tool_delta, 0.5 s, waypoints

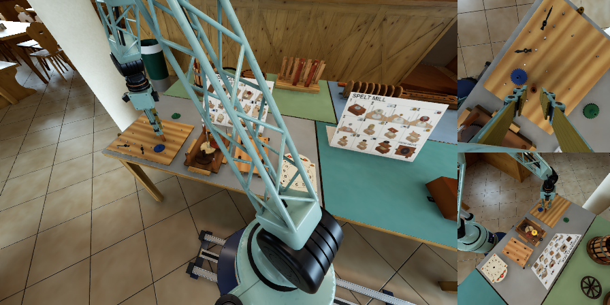R -390 573 647, 0 100 0, -23 0 97, 36. Base. Head -30 50. Camera 671, 0 77 64, 100 0 0

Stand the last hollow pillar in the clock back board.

R500500542500500500500 B500500500
